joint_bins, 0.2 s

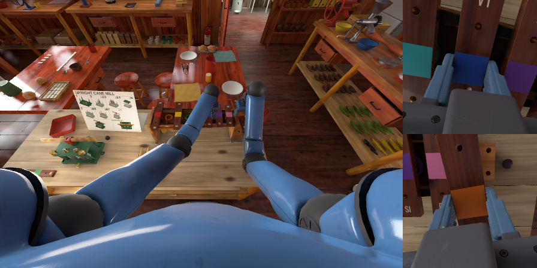R joints 2 30 96 2 -112 -10, 629 -228 1073, 25 3 -97, 15 -99 1, 42. L joints -26 46 56 -6 -91 26, 672 -48 1014, 21 1 -98, 1 -100 -1, 41. Torso joints 762. Base. Head 0 57. Camera 100 0 1674, 54 0 -84, 0 -100 0

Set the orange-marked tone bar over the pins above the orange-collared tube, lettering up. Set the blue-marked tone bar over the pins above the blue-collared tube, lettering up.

128 128 128 128 128 128 86 128 128 127 128 128 128 145 128 128 128 128 128 128
